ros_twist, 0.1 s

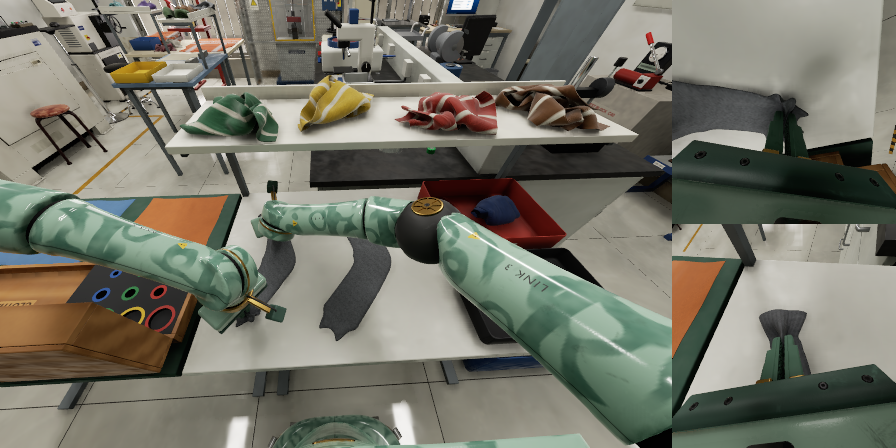R 626 159 18, 63 30 -71, 42 -91 -1, 4. L 370 191 16, 15 20 -97, -80 60 0, 5. Base. Head -3 48. Camera 171 -4 506, 67 -3 -74, -5 -100 0

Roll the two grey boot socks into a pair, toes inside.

right_twist: {linear: {x: 0.002, y: 0.001, z: 0.006}, angular: {x: 0.00, y: 0.00, z: 0.00}}
right_gripper: {position: 0.006}
left_twist: {linear: {x: 0.003, y: -0.005, z: 0.001}, angular: {x: 0.00, y: 0.00, z: 0.00}}
left_gripper: {position: 0.000}
cmd_vel: {linear: {x: 0.000, y: 0.000}, angular: {z: 0.00}}
head: {pan: 0.00, tilt: 0.00}
